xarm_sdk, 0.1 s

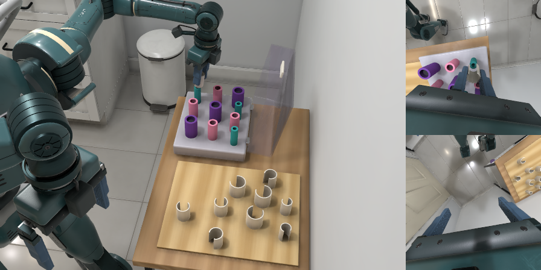R 404 -103 443, 0 0 -100, 0 100 0, 110. L 183 601 138, -12 -5 -99, -1 100 -5, 26. Base. Camera 765 -342 1040, -36 59 -72, 86 52 0
right.set_servo_cartesian([403.9, -103.3, 442.6, 180.0, 0.0, 179.9])
right.set_gripper_position(850)
left.set_servo_cartesian([182.6, 601.1, 138.2, -177.3, -6.8, -179.9])
left.set_gripper_position(202)
base.move(0.0, 0.0, 0.0)

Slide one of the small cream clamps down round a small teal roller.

right.set_servo_cartesian([404.0, -103.4, 442.5, 180.0, 0.0, 179.9])
left.set_servo_cartesian([181.7, 600.6, 137.3, -177.3, -6.8, -179.9])
left.set_gripper_position(126)
base.move(-0.2, 0.1, 0.0)
